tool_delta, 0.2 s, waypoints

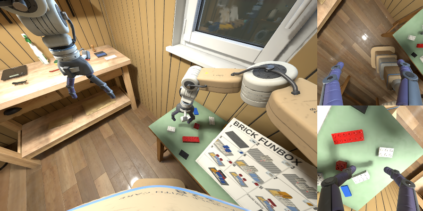R 139 539 361, 0 100 0, -98 0 21, 68, tips 0 -43 146, 0 42 147. L -253 279 301, 0 100 0, 100 0 0, 126, tips 0 75 146, 0 -74 147. Base. Head 0 48. Camera 623, 0 75 67, 100 0 0

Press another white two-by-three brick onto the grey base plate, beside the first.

R525544509500500503501t500500500i500500500 L500500500 B500500500 E500501
